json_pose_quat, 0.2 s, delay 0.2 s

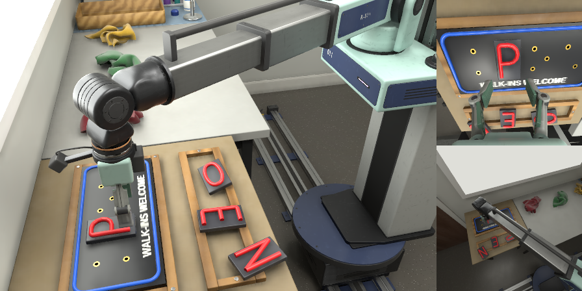R 782 424 878, 1 -4 -100, -1 -100 4, 64. Camera 718 991 1398, -16 -80 -58, -98 21 -1
{"arm": {"position": [0.782, 0.424, 0.878], "rotation": [0.019, 1.000, -0.006, 0.003], "gripper": 0.064}}

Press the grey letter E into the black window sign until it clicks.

{"arm": {"position": [0.665, 0.432, 0.892], "rotation": [0.014, 1.000, -0.014, -0.001], "gripper": 0.070}}
